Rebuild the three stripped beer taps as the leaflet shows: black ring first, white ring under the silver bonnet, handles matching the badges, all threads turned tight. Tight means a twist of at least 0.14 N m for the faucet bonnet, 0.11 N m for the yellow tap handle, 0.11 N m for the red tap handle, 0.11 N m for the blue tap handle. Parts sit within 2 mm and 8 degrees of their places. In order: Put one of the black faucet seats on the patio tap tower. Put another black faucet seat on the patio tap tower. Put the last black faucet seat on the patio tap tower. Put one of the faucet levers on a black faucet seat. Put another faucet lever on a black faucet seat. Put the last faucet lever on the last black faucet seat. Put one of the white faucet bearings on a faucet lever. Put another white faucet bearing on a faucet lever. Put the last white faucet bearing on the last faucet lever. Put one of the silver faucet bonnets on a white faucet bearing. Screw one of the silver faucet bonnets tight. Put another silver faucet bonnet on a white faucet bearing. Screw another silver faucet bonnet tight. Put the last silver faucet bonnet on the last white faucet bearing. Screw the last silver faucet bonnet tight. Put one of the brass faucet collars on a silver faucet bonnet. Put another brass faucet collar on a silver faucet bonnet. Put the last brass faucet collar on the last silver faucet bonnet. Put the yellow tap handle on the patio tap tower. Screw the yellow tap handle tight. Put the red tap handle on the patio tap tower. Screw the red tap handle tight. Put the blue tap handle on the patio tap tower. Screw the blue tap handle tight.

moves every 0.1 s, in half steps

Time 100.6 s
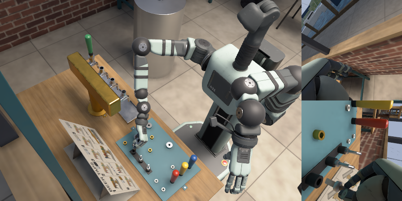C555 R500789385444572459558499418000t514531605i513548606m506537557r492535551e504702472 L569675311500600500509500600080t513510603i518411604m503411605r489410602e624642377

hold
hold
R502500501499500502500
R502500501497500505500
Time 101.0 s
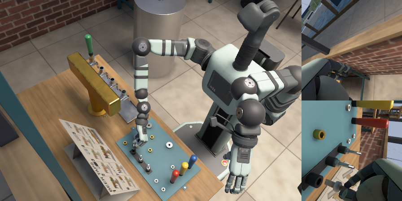C555 R500790385443571459558499418000t513531604i513549606m506537557r492535551e504702472 L569675311500600500509500600080t513510603i518411604m503411605r489410602e624642377

R502502501498500508500
R500504500497500510500
R500504500497500510500
R499506502498500508500
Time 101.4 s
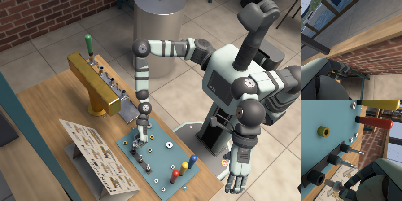C555 R499791385439567458558501418000t513531604i513549606m506537557r492535551e504704471 L569675311500600500509500600080t513510603i518411604m503411605r489410602e624642377

R502508501499500506500
R502508501
R502506501499500502500
hold
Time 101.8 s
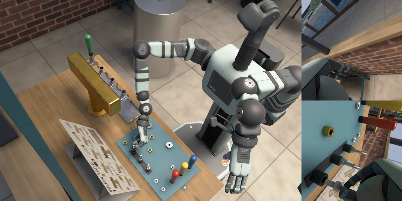C555 R499792385437565458557502418000t513531604i513549606m506537557r492535551e504706470 L569675311500600500509500600080t513510603i518411604m503411605r489410602e624642377

hold
hold
hold
hold
R501498503
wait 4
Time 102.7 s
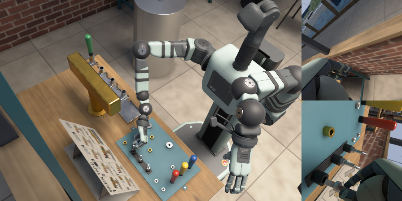C555 R499792385437565458557502418000t513531604i513549606m506537557r492535551e504706471 L569675312500600500509500600080t513510603i518411604m503411605r489410602e624642377

R502498496
R502502496t500504499i501494498
R504506497
R503506499
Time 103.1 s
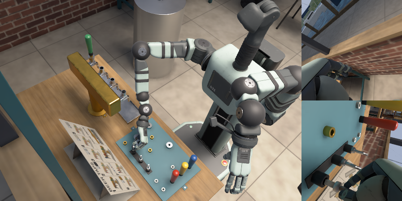C555 R499793385437565458557502418000t513531605i514548606m506537557r492535551e504706470 L569675311500600500509500600080t513510603i518411604m503411605r489410602e624642377

R502506501
R502508501
R502508501
R501508503
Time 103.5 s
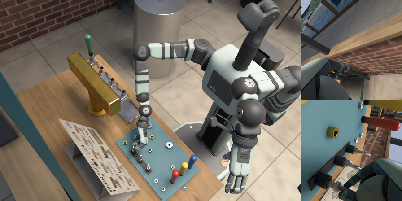C555 R499795385437565458557502418000t513531605i514548606m506537557r492535551e504708469 L569675311500600500509500600080t513510603i518411604m503411605r489410602e624642377

R501508503
R502508501
R502508501
R502508501
